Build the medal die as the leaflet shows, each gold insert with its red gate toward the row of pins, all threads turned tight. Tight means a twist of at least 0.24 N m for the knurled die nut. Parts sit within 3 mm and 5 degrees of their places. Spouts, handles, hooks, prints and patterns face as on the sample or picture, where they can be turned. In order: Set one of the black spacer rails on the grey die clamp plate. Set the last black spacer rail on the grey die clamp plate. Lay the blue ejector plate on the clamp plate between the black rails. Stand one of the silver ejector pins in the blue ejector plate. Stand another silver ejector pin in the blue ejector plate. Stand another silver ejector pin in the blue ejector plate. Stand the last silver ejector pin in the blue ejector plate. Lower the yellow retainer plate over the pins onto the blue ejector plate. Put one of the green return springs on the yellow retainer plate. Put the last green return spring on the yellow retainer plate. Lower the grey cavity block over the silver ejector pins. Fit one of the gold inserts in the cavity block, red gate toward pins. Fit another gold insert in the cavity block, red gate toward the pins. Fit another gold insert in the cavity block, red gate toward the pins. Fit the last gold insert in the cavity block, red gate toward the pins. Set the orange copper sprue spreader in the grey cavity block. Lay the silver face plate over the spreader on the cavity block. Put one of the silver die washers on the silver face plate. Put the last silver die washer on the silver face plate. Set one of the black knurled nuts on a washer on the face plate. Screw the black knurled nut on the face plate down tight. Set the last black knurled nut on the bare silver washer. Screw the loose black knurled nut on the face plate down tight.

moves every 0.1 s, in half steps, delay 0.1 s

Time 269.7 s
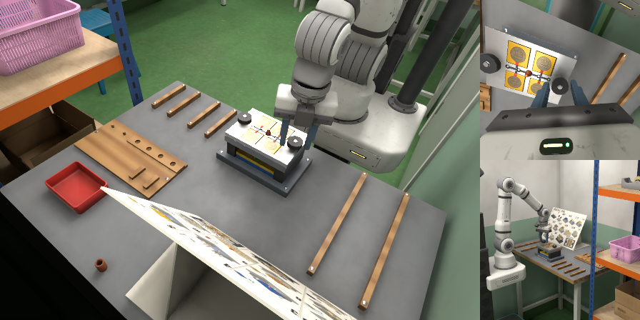C548 R536611363500600499600500492042e580495423

R500500500500388500500
R500500500500390500500
R499500502500390500500
R500500500500388500500
R500500500500388500500
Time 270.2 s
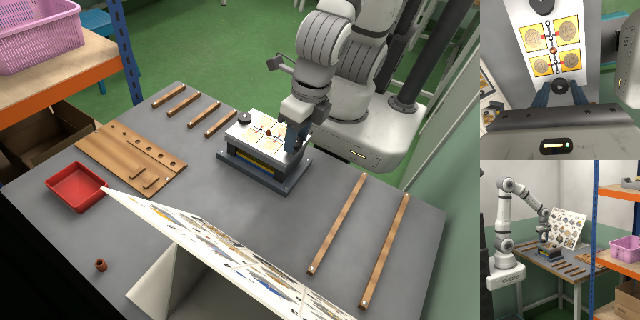C548 R536611364500600499557501582042e580495423

R500500500500388500500
R500500500500388500500
R500498500500388500500
R500498500500396500500
R500500500500436500500
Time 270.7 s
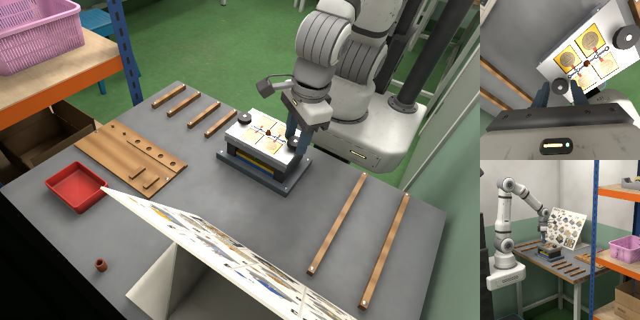C548 R536611364500600500457500590042e580495423

R500500500500478500500
hold
hold
R500500500500546500460
R500500500500592500460
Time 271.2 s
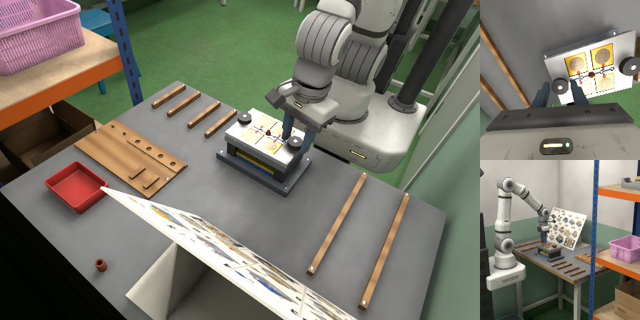C548 R536610364500600500433500575042e580495423

R500500500500610500460
R500500500499612502460
R500500500499612502500
R500500500500612500500
R500500500500612500500
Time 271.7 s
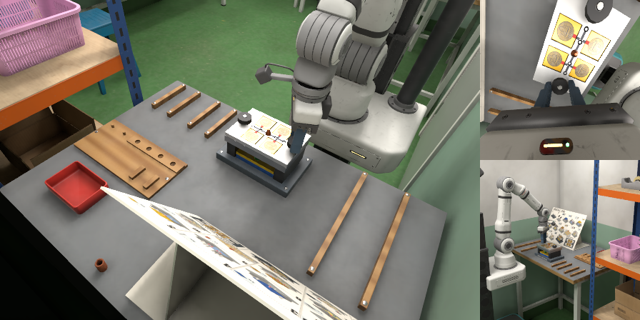C548 R536611364499600500523500597033e580495423

R500500500500612500500
R500500500500612500500
R500500500500612500500
R500500500500612500500
R500500500500612500500
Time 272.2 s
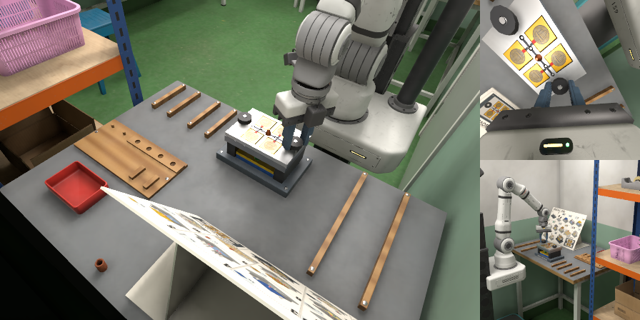C548 R536611364500600500596500529033e580495423

R500500500500612500500
R500500500500612500500
R500500500500610500500
R500500500500610500500
R500500500500612500500
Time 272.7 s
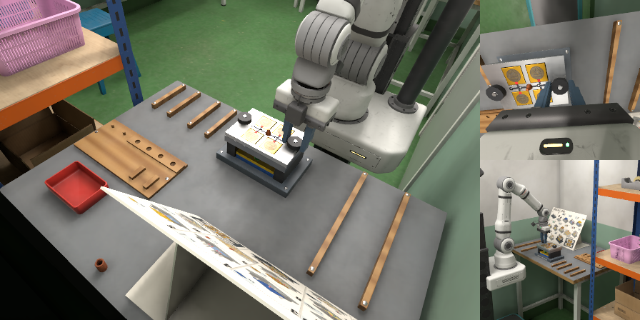C548 R536611364500600500573500431033e580495423

R500500500500612500500
R500500500500612500500
R500500500500612500500
R500500500500612500500
R500500500500612500500
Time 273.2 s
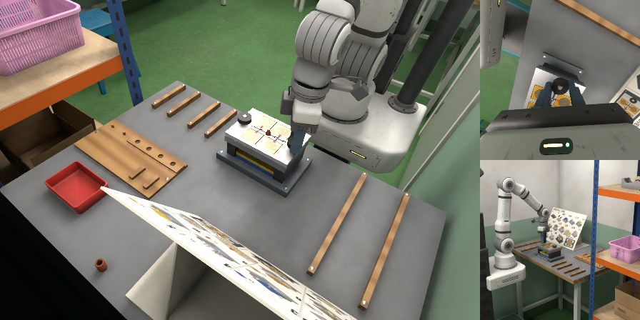C548 R536611364500600499477499403033e580495423

R500500500500612500500
R500500500500612500500
R500500500500610500500
R500500500500610500500
R500500500500612500500
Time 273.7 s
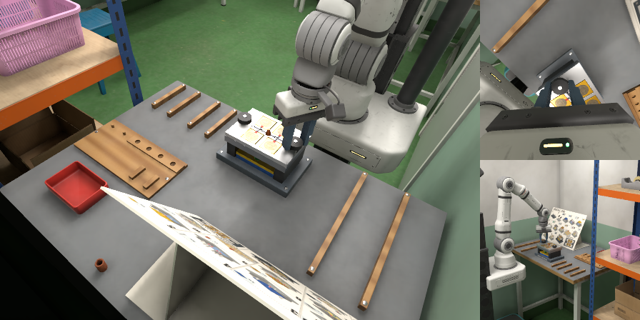C548 R536611364499600499404499471033e580495423

R500500500500606500500
R500500500500566500500
R500500500500524500500
hold
hold
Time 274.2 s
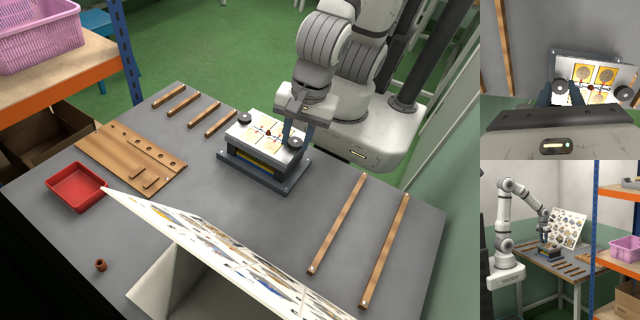C548 R536611364499600499408500540033e580495423

R500500500500460500510
R500500500500420500508
R500500500500406500500
R500500500500404500500
R500500500500404500500
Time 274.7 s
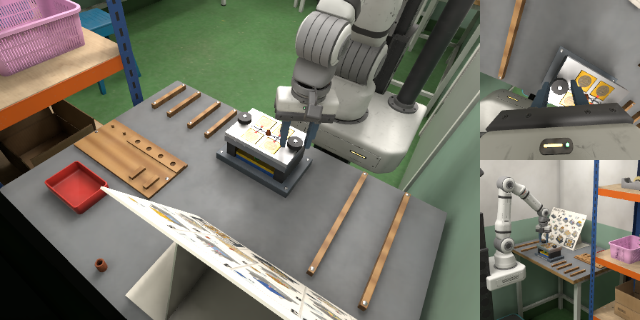C548 R536611364499600499400499495040e580495423

R500500500500404500500
R500500500500404500500
R500498500500404500500
R500498500500404500500
R500500500500412500500
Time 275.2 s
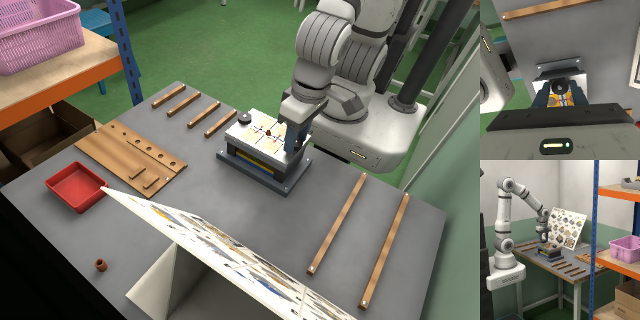C548 R536611364499600499442499418040e580495423

R500500500500444500500
hold
hold
hold
R500500500500540500460
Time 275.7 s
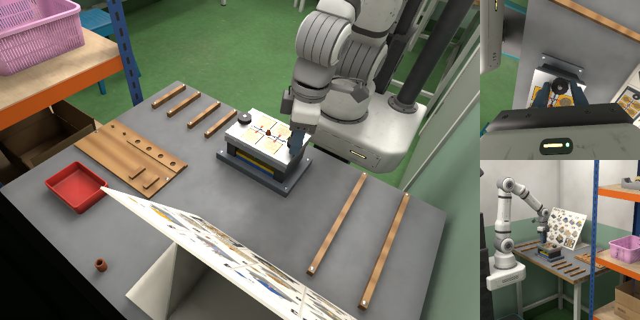C548 R536611364499600499481499402040e580495423

R500500500500580500500
R500500500500596500500
R500500500500596500500
R500500500500596500500
R500500500500488500500
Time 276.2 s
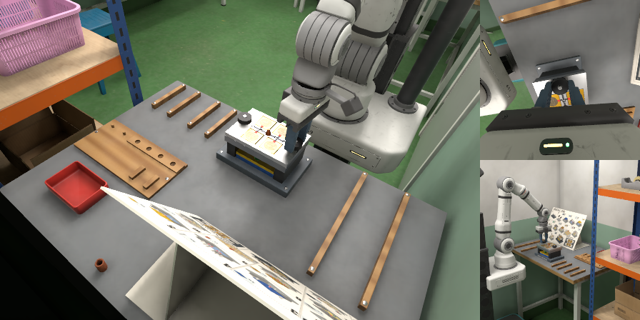C548 R536611364499600499426499433033e580495423

hold
hold
hold
hold
R500500500500504500500
R500500500500506500500
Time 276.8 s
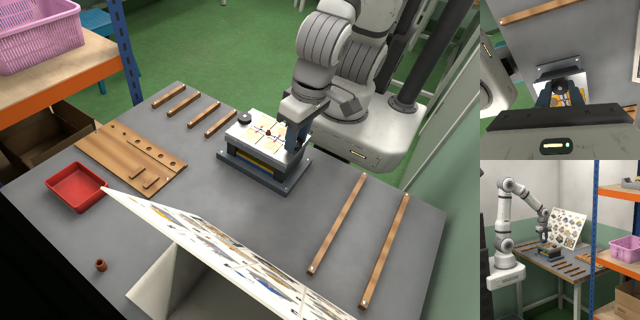C548 R536611364499600499430499429032e580495423

hold
hold
R500500500500504500512
hold
hold
hold
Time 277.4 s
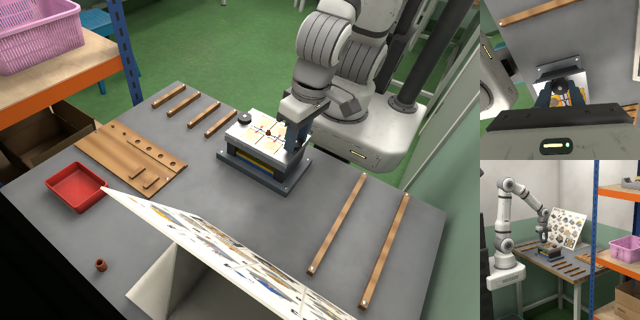C548 R536611363499600499428499430038e580495423

hold
hold
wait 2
R500478500
R499456502500500500540
R497440505500500500540
